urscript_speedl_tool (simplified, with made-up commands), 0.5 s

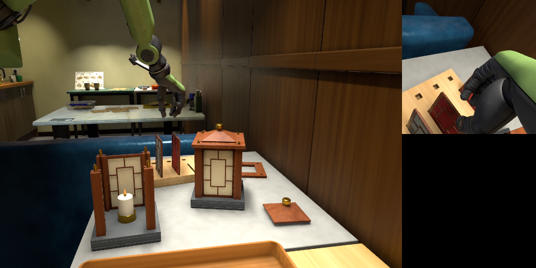R -108 163 930, -11 99 1, 69 7 72, 23, tips 15 28 124, 24 66 125, 6 66 125, -10 40 66. Base. Camera 402, 0 25 97, 100 0 0

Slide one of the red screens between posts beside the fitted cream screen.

speedl(in_tool([-0.002, 0.036, -0.001, -0.15, 0.24, 0.63]), a=5)
rq_move(195)
set_thumb([0.000, 0.000, 0.000])
set_index([0.000, 0.000, 0.000])
set_middle([0.000, 0.000, 0.000])
set_ring([0.000, 0.000, 0.000])
set_base([0.000, 0.000, 0.000])
